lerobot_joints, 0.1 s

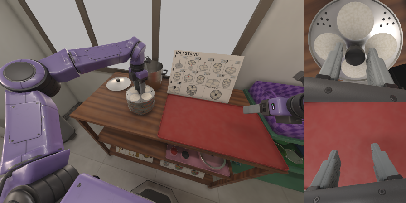R joints 128 79 80 123 63 95 5, 490 -288 980, 57 12 -82, 20 -98 0, 54. L joints 130 40 60 86 85 109 -26, 541 222 931, 0 0 -100, -49 -87 0, 41. Torso joints 567. Base. Head 17 45. Camera 128 24 1285, 68 21 -71, 29 -96 0
{"right_j1.pos": 128.2, "right_j2.pos": 78.6, "right_j3.pos": 80.3, "right_j4.pos": 123.0, "right_j5.pos": 63.3, "right_j6.pos": 95.4, "right_j7.pos": 5.3, "right_grip.pos": 57, "left_j1.pos": 130.1, "left_j2.pos": 39.5, "left_j3.pos": 59.6, "left_j4.pos": 86.4, "left_j5.pos": 84.6, "left_j6.pos": 109.3, "left_j7.pos": -25.9, "left_grip.pos": 44, "t1.pos": 566.6, "forward.pos": 0.0, "left.pos": 0.0, "turn_left.pos": 0.0, "pan.pos": 17.0, "tilt.pos": 45.0}

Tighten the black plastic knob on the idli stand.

{"right_j1.pos": 128.2, "right_j2.pos": 78.6, "right_j3.pos": 80.3, "right_j4.pos": 123.0, "right_j5.pos": 63.3, "right_j6.pos": 95.4, "right_j7.pos": 5.3, "right_grip.pos": 57, "left_j1.pos": 129.0, "left_j2.pos": 39.9, "left_j3.pos": 61.2, "left_j4.pos": 86.4, "left_j5.pos": 83.1, "left_j6.pos": 110.4, "left_j7.pos": 11.1, "left_grip.pos": 44, "t1.pos": 566.7, "forward.pos": 0.0, "left.pos": 0.0, "turn_left.pos": 0.0, "pan.pos": 17.0, "tilt.pos": 45.0}
